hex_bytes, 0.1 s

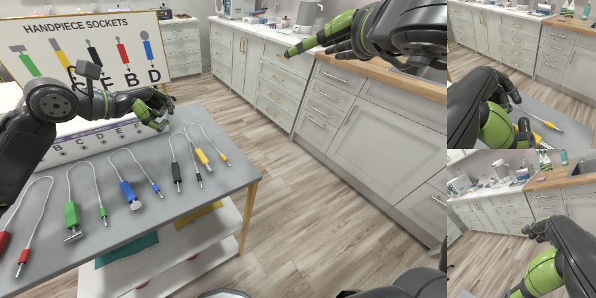R 170 90 391, -50 50 71, 79 -8 61, 96, tips 15 -12 123, 21 106 124, 4 106 125, -13 107 122, -28 104 102. L -133 260 382, 70 72 2, -15 18 -97, 12, tips 17 -27 106, 18 -63 107, 6 -44 73, -10 -40 65, -21 -39 59. Base. Camera 1306, 0 69 72, 100 0 0

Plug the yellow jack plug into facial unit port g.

8008008008008008000008008008008008008008008008008008008008008008007D978992E7677AD8B6EBC8067BC7E680F8407E38008037EA8018037ED7FE8007F1800800800
